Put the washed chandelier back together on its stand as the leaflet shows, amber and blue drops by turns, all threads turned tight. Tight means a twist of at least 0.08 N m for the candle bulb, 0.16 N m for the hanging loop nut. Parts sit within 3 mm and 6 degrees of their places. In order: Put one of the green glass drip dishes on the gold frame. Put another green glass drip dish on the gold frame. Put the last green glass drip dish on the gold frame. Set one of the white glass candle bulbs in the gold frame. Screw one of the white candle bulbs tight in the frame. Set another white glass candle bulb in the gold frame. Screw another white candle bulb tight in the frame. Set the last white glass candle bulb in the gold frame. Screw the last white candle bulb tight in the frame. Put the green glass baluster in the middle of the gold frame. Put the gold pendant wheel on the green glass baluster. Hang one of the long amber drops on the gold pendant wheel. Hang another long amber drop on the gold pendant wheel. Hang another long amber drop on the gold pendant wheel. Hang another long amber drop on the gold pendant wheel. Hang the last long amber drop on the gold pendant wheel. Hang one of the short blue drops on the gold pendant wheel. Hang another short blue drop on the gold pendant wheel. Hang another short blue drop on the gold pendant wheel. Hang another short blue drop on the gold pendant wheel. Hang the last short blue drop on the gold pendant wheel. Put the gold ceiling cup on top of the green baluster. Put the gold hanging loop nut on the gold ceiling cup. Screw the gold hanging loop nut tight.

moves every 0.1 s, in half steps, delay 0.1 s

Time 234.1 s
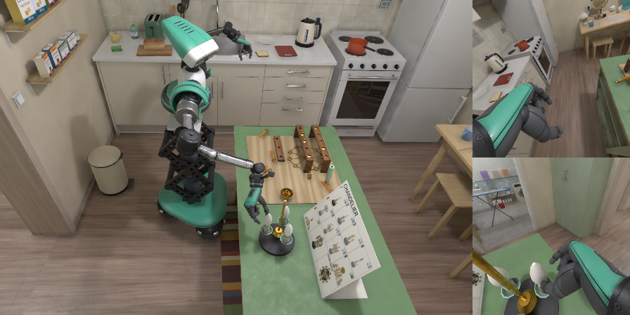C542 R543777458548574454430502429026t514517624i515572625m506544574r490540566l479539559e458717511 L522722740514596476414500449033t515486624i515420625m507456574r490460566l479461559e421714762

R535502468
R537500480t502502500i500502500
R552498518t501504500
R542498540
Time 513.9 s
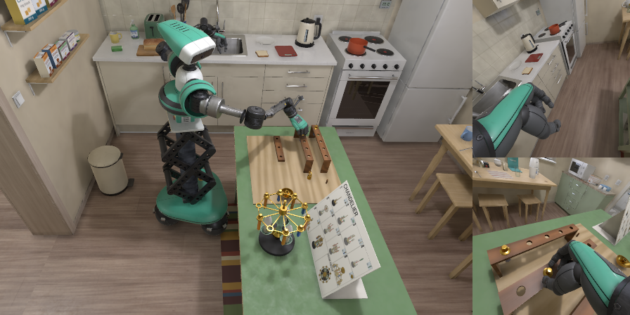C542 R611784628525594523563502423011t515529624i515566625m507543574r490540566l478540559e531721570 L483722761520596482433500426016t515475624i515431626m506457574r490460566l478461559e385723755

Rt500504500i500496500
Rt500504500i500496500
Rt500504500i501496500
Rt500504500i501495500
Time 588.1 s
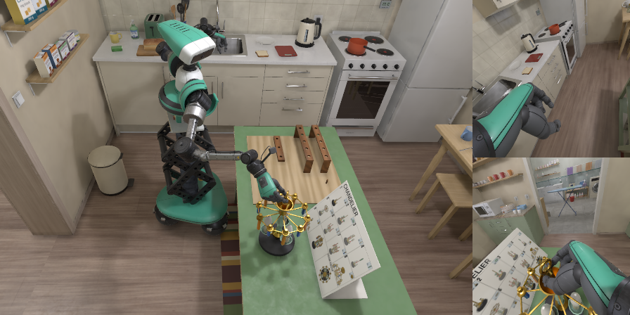C542 R561739457574567499498500400009t515529624i515561625m507545563r490542556l478542551e453735520 L483722761520596482433500426016t515475624i515431626m506457574r490460566l478461559e386723755

R498510501500506500500
R501504502500512500500
R502504503500522500500
R501504504500528500500
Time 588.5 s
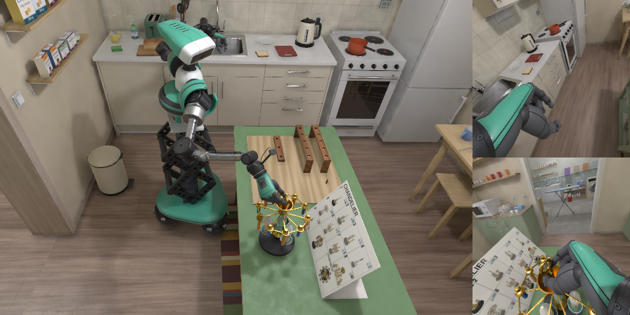C542 R561740457574567495493500400009t515529624i515561625m507545563r490542556l478542551e453735520 L483722761520596482433500426016t515475624i515431626m506457574r490460566l478461559e386723755

R501504504501532502500
R502504503501536502500
R503504505500538500500
R502504506500538500500
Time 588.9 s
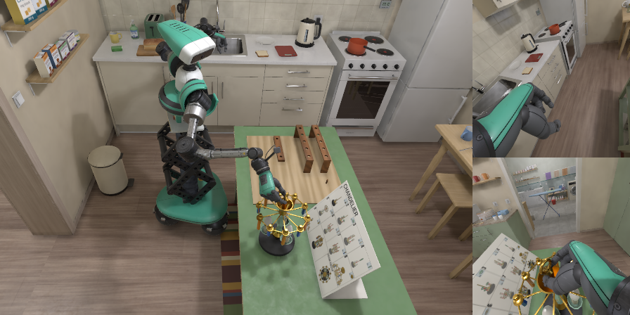C542 R561740457571567478471500404009t515529624i515561625m507545563r490542556l478542551e457733519 L483722761520596482433500426016t515475624i515431626m506457574r490460566l478461559e386723755

R502504506501536502500t503515496r500501500e537492497
R503504505501536502500
R502502503500536500500
R502502503500532500500
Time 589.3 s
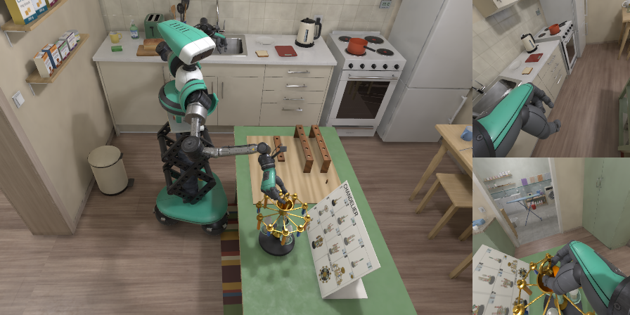C542 R561740457563567462448500415009t516530624i515561626m507545563r490543556l478542551e464731518 L483722761520596482433500426016t515475624i515431626m506457574r490460566l478461559e386723755

R502502503501526502500
R501502502501518502500
hold
R500502500
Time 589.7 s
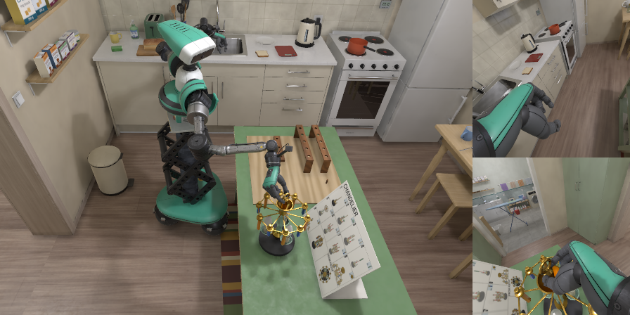C542 R561740458557567453436500423009t516530624i515561626m507545563r490543556l478542551e469728518 L483722761520596482433500426016t515475624i515431626m506457574r490460566l478461559e386723755

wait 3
Rt501507498i501493498
Rt500499500i500499500
Ri500501500
Rt500499500i500502500
Rt500498500i500502500
Rt500497500i500502500
Rt500492500i500509500m500498503r500498503l500499503
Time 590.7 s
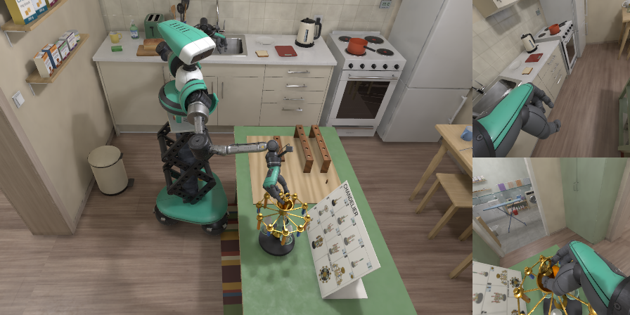C542 R561741458556568452435500424013t516526624i515564626m507545563r490543556l478542551e469728518 L483722761520596482433500426016t515475624i515431626m506457574r490460566l478461559e386723755

Rt500487500i500514500m500499503r500499503
Rt500484500i500518500m500499507r500498506l501498506
Rt500482500i500518500m500499507r500500504l501499504
Rt500482500i500518499m499500506r500499503l500500503
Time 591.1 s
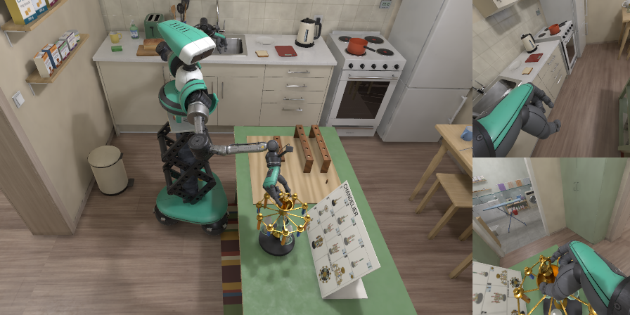C542 R561741458556568452435500424039t516510625i515583626m507543570r490541562l478540556e469728518 L483722761520596482433500426016t515475624i515431626m506457574r490460566l478461559e386723755

Ri500513499m499500504r500500502l500500502
Rr500500502
Rm500500502r500500502
Rr500500502l501500501
hold
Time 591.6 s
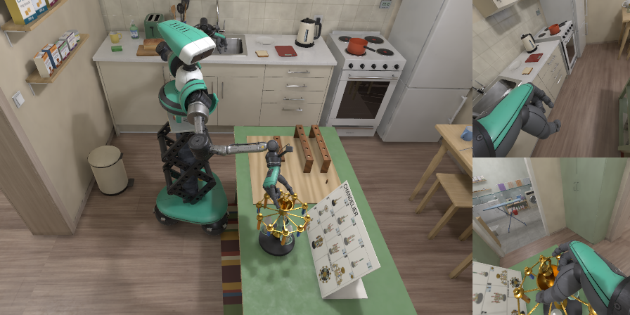C542 R561741458556568452435500424058t515497624i515596625m506543574r490541565l479540559e469728518 L483722761520596482433500426016t515475624i515431626m506457574r490460566l478461559e386723755

Rr500499501
Rr500499501l500499501
R500498500501500502500
R503498501504496507500
R506494501509492513500
R506492501513488520500
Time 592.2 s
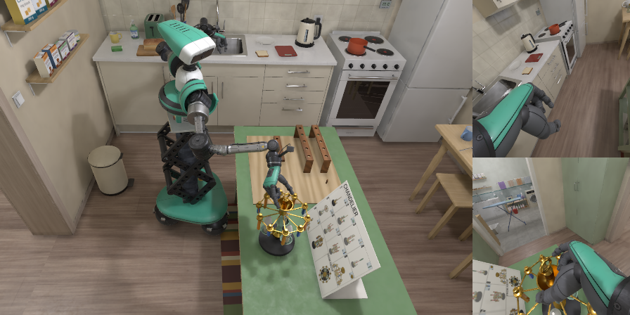C542 R561740458554572456437500422058t515497624i515596625m506543574r490540566l478539560e470727518 L483722761520596482433500426016t515475624i515431626m506457574r490460566l478461559e386723755

R507488503516486523500
R508488502516484528500
R508486502517482529500
R508488502517482529500
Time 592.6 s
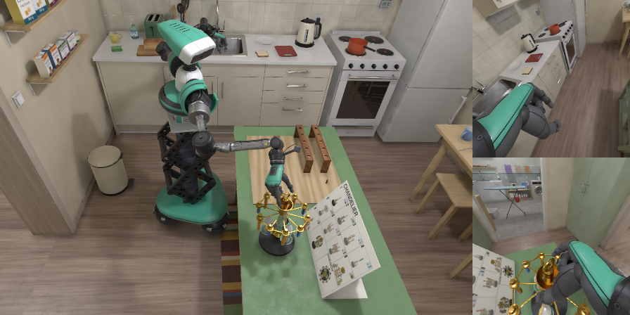C542 R562739459545583468445498417058t515497624i515596625m506543574r490540566l478539560e474724518 L483722761520596482433500426016t515475624i515431626m506457574r490460566l478461559e386723755

R508488502518484527500
R508490502518484527500
R510490501516484528500
R508490502516484528500
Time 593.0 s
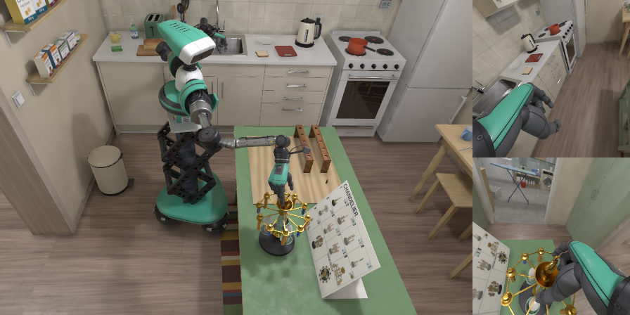C542 R564737460529595486457499410058t515497624i515596625m506543574r490540566l478539560e484716520 L483722761520596482433500426016t515475624i515431626m506457574r490460566l478461559e386723755

R508490502513486523500
R507492503511490517500
R503496501507496510500
hold
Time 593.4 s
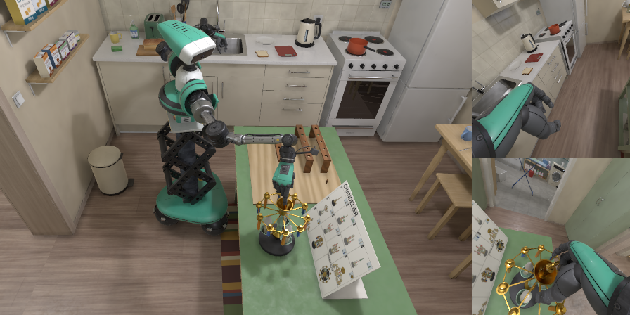C542 R564736461517598495464502407058t515497624i515596625m506543574r490540566l478539560e490711523 L483722761520596482433500426016t515475624i515431626m506457574r490460566l478461559e386723755

hold
hold
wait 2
R510492508498498501500
R519484514
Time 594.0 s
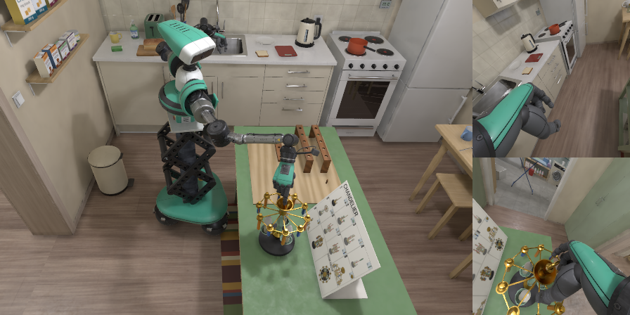C542 R564736461517598495464502407058t515497624i515596625m506543574r490540566l478539560e491711523 L483722761520596482433500426016t515475624i515431626m506457574r490460566l478461559e386723755

R516486523500498500500
R502492525
R488498522
R481498518
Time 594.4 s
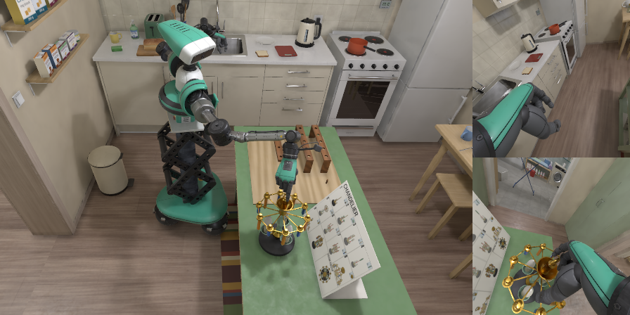C542 R567733465517598495465501406058t515497624i515596625m506543574r490540566l478539560e490711523 L483722761520596482433500426016t515475624i515431626m506457574r490460566l478461559e386723755

R481500518500500500500
R487500523
R496500529i498497501
R506498530
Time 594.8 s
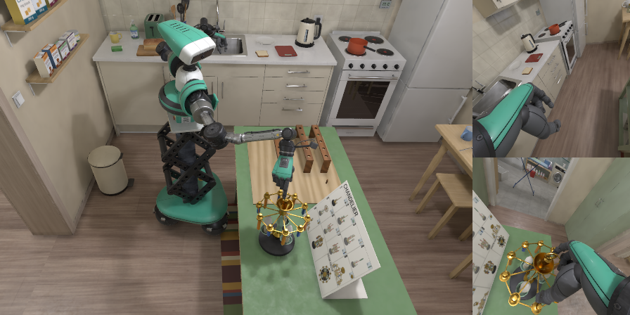C542 R563734469517598495465501406060t515497624i516600624m506543574r490540566l478539560e486714521 L483722761520596482433500426016t515475624i515431626m506457574r490460566l478461559e386723755

R517498525i498494502
R526498517i499492502
R531500506i500491502
R530500494i502492502
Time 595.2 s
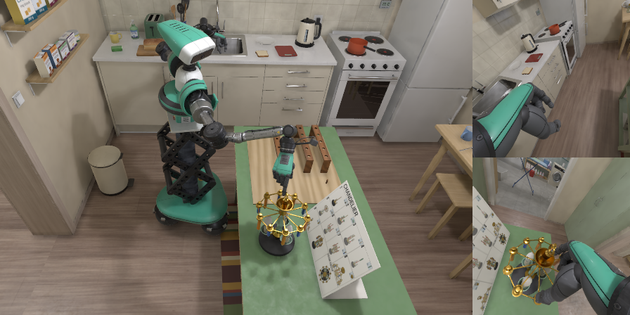C542 R566734472517598495464501407059t515497624i512599625m506543574r490540566l478539560e489712522 L483722761520596482433500426016t515475624i515431626m506457574r490460566l478461559e386723755

R526500485i503494501
R519500478
R507500474i503500500
R494502473i502503500
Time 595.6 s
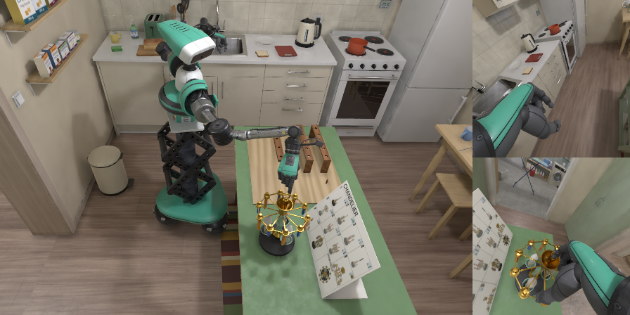C542 R571734470517598495465501406054t515497624i515589626m506543574r490540566l478539560e494710524 L483722761520596482433500426016t515475624i515431626m506457574r490460566l478461559e385723755

R482502476i501507499
R475502481i500509499
R470502491i499510498
R469500501i498510498
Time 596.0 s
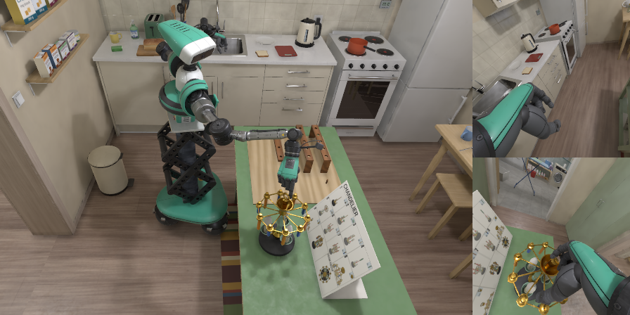C542 R568734466517598495465501406055t516497624i518591627m506543574r490540566l478539560e491711523 L483722761520596482433500426016t515475624i515431626m506457574r490460566l478461559e385723755

R472500512i498508498
R477500520i497505498
R489500527
R500500529i496497500
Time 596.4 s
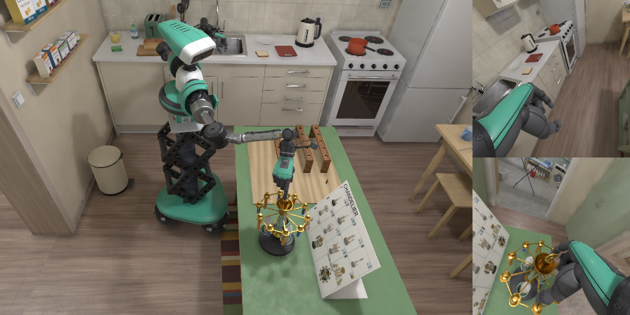C542 R563734468517598495465501406061t515497624i517603624m506543574r490540566l478539560e486714521 L483722761520596482433500426016t515475624i515431626m506457574r490460566l478461559e386723755

R512498525i497495501
R521498520i498492502
R528498510i499491503
R530498502i501489503
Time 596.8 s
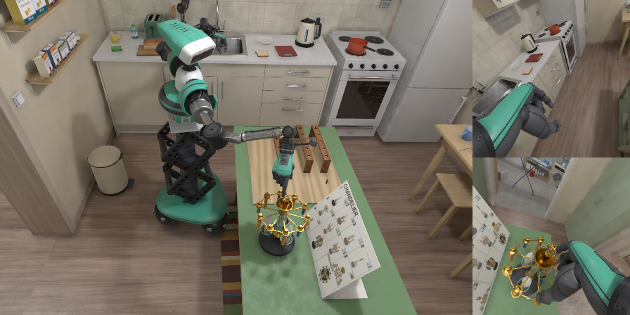C542 R565734472517598495464501407061t515497624i512603623m506543574r490540566l478539560e488713522 L483722761520596482433500426016t515475624i515431626m506457574r490460566l478461559e386723755

R528500491i503490503
R524502482i503493502
R512502475i504495501
R503502472i504496501
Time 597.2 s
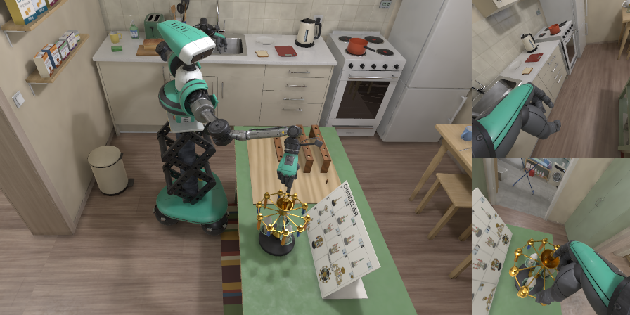C542 R570734470516599495464501407057t516497624i511595625m506543574r490540566l478539560e493710524 L483722762520596482433500426016t515475624i515431626m506457574r490460566l478461559e386723755

R494502473i505498501
R484504477i503504500
R474502486i502507499
R468502495i501509498
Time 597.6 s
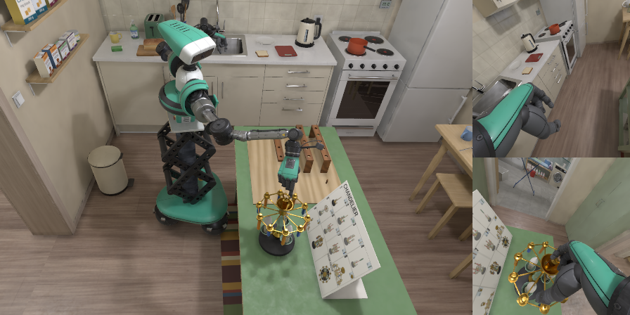C542 R569734467517598495465501406053t516497624i517587627m506543574r490540566l478539560e492711523 L483722761520596482433500426016t515475624i515431626m506457574r490460566l478461559e385723755

R468502507i500510498
R473502513i497509498
R479500516i495507498
R486500514i493501499
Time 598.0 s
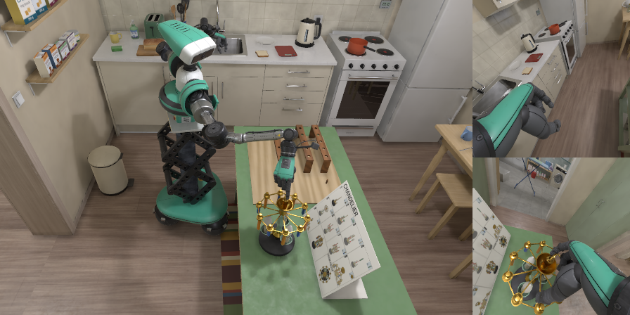C542 R564735468517598495466501406060t516497624i521601625m506543574r490540566l478539560e487714521 L484722761520596482433500426016t515475624i515431626m506457574r490460566l478461559e386723755

R493498512
Ri496495501
Ri498494502
Ri498492502
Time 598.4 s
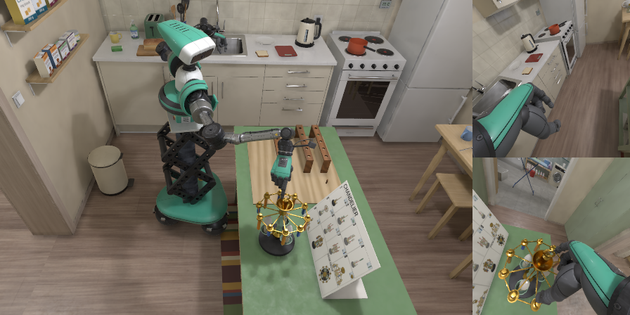C542 R563735469517598495465501406061t515497624i514603623m506543574r490540566l478539560e486714521 L483722761520596482433500426016t515475624i515431626m506457574r490460566l478461559e386723755

Ri500491502
Ri500491502
Ri501492502
Ri501493502
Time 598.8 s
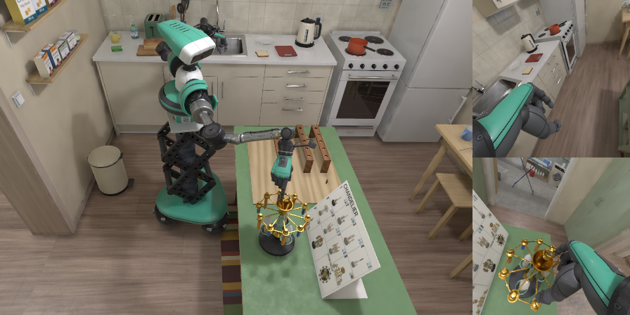C542 R563735469517598495465501406059t515497624i513598625m506543574r490540566l478539560e486714521 L483722761520596482433500426016t515475624i515431626m506457574r490460566l478461559e386723755

Ri502493502
hold
Ri502494501
hold
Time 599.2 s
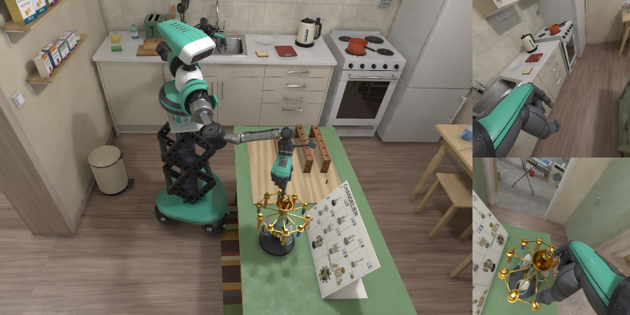C542 R563734469517598495464501407057t515497624i514596626m506543574r490540566l478539560e486714521 L483722761520596482433500426016t515475624i515431626m506457574r490460566l478461559e386723755

R504500502
Ri501497500
hold
Ri501498500
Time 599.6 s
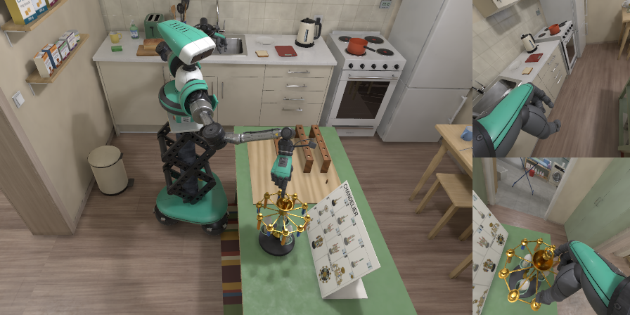C542 R563735469517598495464501407057t516497624i515594626m506543574r490540566l478539560e486714521 L483722761520596482433500426016t515475624i515431626m506457574r490460566l478461559e386723755

hold
R508498512
R516498523i501498501
R521498524501500497500
R527498518
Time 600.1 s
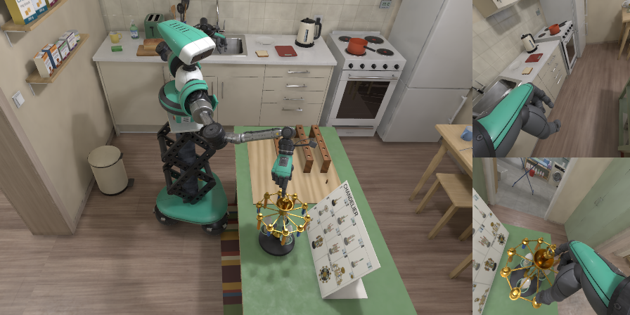C542 R564735472517598495464501407059t516497624i515598625m506543574r490540566l478539560e487713521 L483722761520596482433500426016t515475624i515431626m506457574r490460566l478461559e386723755

R529500507i502495501
R528500496
R522502483
R513502477i500502500
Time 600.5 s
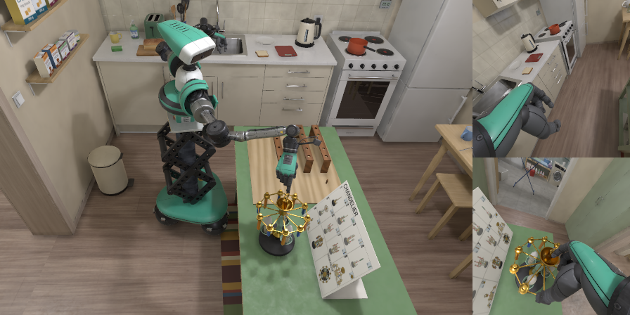C542 R569734473518598495464502407056t516497624i516592626m506543574r490540566l478539560e491712523 L483722761520596482433500426016t515475624i515431626m506457574r490460566l478461559e385723755

R501500473i500504499
R492498474i499504499
R484500480
R478500486
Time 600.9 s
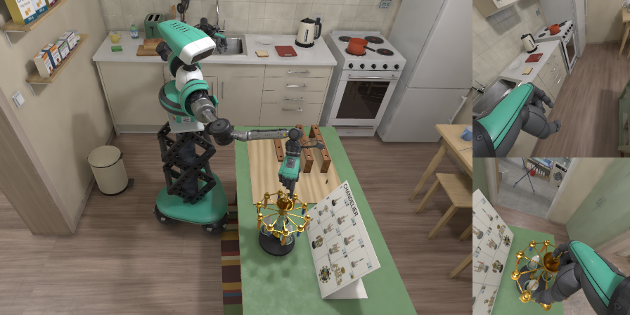C542 R570735468518598495464502407057t516497624i516595626m506543574r490540566l478539560e493710524 L483722761520596482433500426016t515475624i515431626m506457574r490460566l478461559e386723755

R475500495
R476498504
R478500514i499500500
R481500522
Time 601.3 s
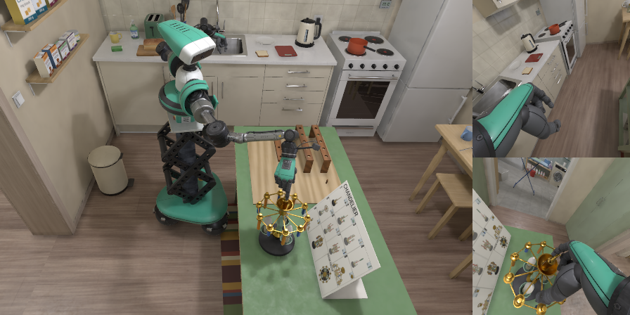C542 R566735467518598495465502406058t516497624i518598625m506543574r490540566l478539560e488713521 L483722761520596482433500426016t515475624i515431626m506457574r490460566l478461559e385723755

R489500527
R501500531501500502500i497494501
R514500529i498493502
R524500522i499492502
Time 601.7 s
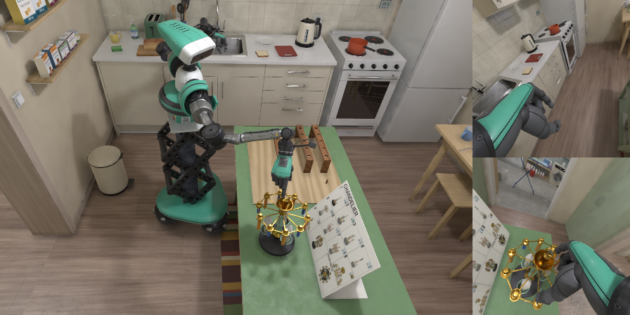C542 R564735471518598495465502406060t516497624i514601624m506543574r490540566l478539560e486714521 L483722761520596482433500426016t515475624i515431626m506457574r490460566l478461559e386723755

R529500512i500491502
R532500500
R527500489i502495501
R520500479i503499500
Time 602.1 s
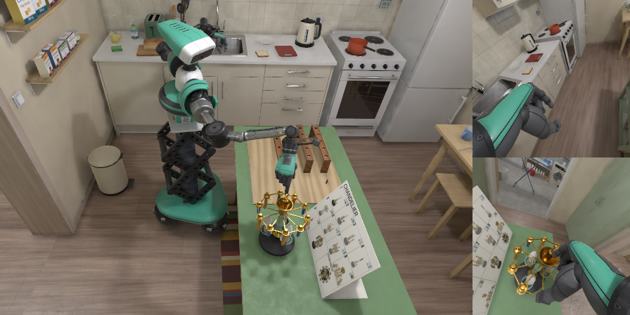C542 R569735473517598496465502406056t515497624i512592626m506543574r490540566l478539560e491711523 L483722761520596482433500426016t515475624i515431626m506457574r490460566l478461559e385723755

R507502474i502502500
R498500472i502505499
R492500477i500505499
R491498487i500504499
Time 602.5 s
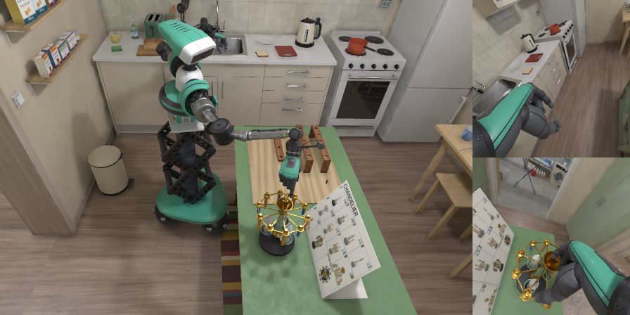C542 R571735468517598496465502406056t516497624i516593626m506543574r490540566l478539560e494710524 L483722761520596482433500426016t515475624i515431626m506457574r490460566l478461559e386723755

R494500494
hold
R500500500
hold
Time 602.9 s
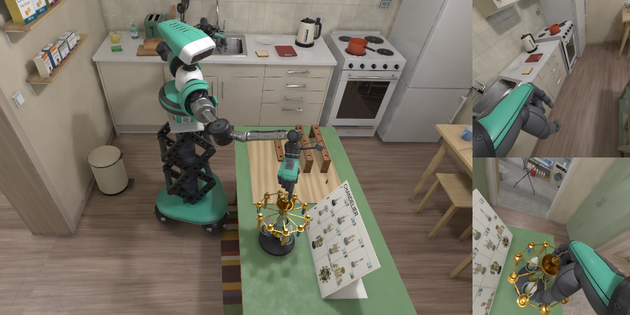C542 R570735467517598495465502406058t516497624i515596625m506543574r490540566l478539560e493710524 L483722761520596482433500426016t515475624i515431626m506457574r490460566l478461559e386723755

hold
R486496497
R475496495
R471496500
R474498508
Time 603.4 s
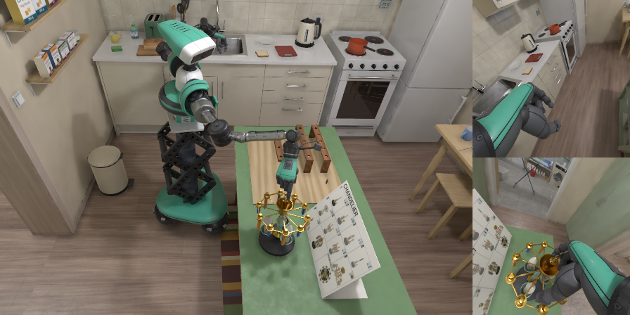C542 R567735466518598495465502406058t516497624i516596625m506543574r490540566l478539560e489712522 L483722761520596482433500426016t515475624i515431626m506457574r490460566l478461559e386723755

R481500518500502500500i499500500
R487500523
R497498528i497497501
R507498529i497495501
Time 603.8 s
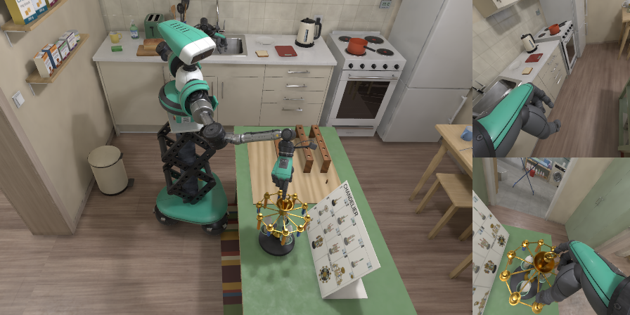C542 R563735468518598495464502407060t516497624i517600625m506543574r490540566l478539560e486714521 L483722761520596482433500426016t515475624i515431626m506457574r490460566l478461559e386723755

R517500525i498493501
R526500517i499492502
R529500507i501492502
R531500499
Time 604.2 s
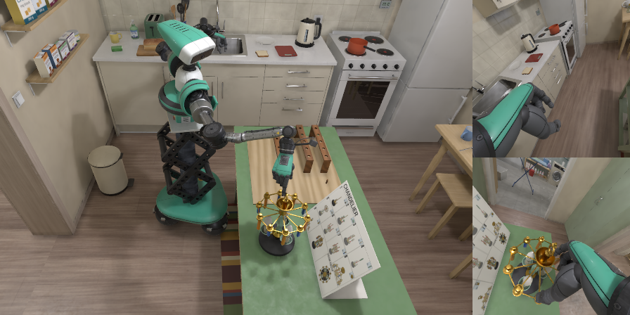C542 R566735473518598495464502407059t515497624i512598625m506543574r490540566l478539560e489712522 L483722761520596482433500426016t515475624i515431626m506457574r490460566l478461559e386723755

R525500488i503494501
R517500479i503498500
R508500476i503500500
R499502474i502504500
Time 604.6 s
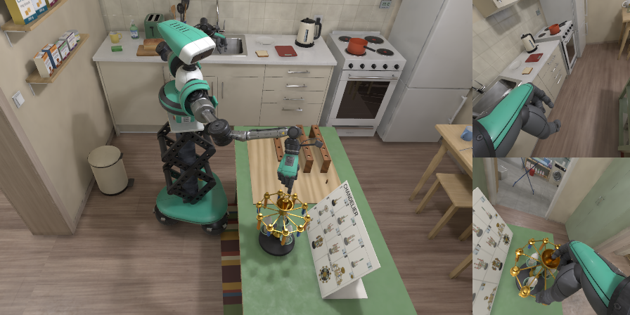C542 R571735470518598496464502407054t515497624i515588626m506543574r490540566l478539560e493710524 L483722761520596482433500426016t515475624i515431626m506457574r490460566l478461559e385723755

R492502477i501507499
R489502483i501509499
Ri500510498
R494500494i499510498
